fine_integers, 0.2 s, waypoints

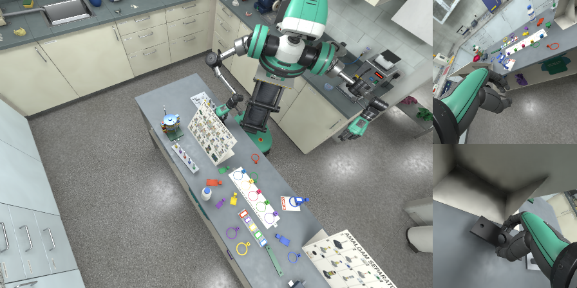R 406 -298 39, 0 0 -100, 57 -82 0, 42, tips 15 18 124, 24 74 125, 7 74 125, -10 41 57, -21 41 52. L 468 401 321, 0 0 -100, -92 39 0, 18, tips 15 -31 124, 23 -64 125, 6 -63 125, -10 -40 66, -22 -39 59. Base. Camera 1215 -227 1214, -46 -3 -88, -27 96 10
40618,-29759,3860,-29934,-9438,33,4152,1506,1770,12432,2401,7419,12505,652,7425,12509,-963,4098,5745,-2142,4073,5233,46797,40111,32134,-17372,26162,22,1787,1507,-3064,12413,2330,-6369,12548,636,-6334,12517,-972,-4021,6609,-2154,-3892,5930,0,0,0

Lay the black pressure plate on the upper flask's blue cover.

39370,-29415,13134,-29892,-9449,-28,2704,1706,4269,11835,2265,6080,12237,552,6166,12102,-967,4109,5716,-2123,4115,5150,46795,40113,32151,-17371,26158,16,1791,1510,-2904,12414,2460,-6441,12550,636,-6327,12520,-975,-3932,6566,-2106,-3922,5937,-39,6,1
